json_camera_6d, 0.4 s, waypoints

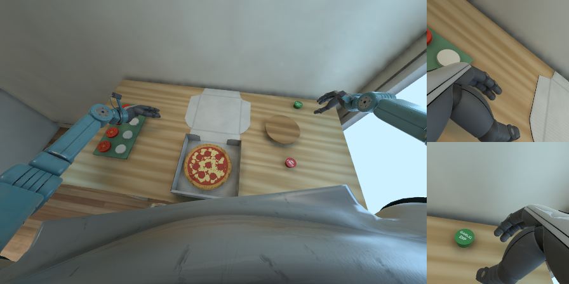R 500 -170 697, -36 24 90, 51 -76 41, 60, tips 15 9 124, 21 85 125, 4 84 125. L -264 -133 688, 90 8 43, 36 43 -83, 60, tips 15 -9 124, 21 -84 125, 4 -84 125. Base. Camera 1415, 0 -47 -88
{"right": {"position": [0.500, -0.170, 0.697], "rotation": [-0.780, -0.606, -0.153, 0.508, -0.757, 0.411], "gripper": 0.060, "thumb": [0.015, 0.009, 0.124], "index": [0.021, 0.085, 0.125], "middle": [0.004, 0.084, 0.125]}, "left": {"position": [-0.264, -0.133, 0.688], "rotation": [0.258, -0.897, -0.360, 0.359, 0.435, -0.826], "gripper": 0.060, "thumb": [0.015, -0.009, 0.124], "index": [0.021, -0.084, 0.125], "middle": [0.004, -0.084, 0.125]}, "base": [0.000, 0.000, 0.000]}

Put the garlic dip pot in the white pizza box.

{"right": {"position": [0.500, -0.170, 0.696], "rotation": [-0.781, -0.606, -0.153, 0.508, -0.758, 0.409], "gripper": 0.061, "thumb": [0.015, 0.009, 0.124], "index": [0.021, 0.084, 0.125], "middle": [0.004, 0.084, 0.125]}, "left": {"position": [-0.264, -0.133, 0.687], "rotation": [0.258, -0.897, -0.360, 0.358, 0.435, -0.826], "gripper": 0.060, "thumb": [0.015, -0.010, 0.124], "index": [0.021, -0.084, 0.125], "middle": [0.004, -0.084, 0.125]}, "base": [0.010, -0.031, 0.123]}
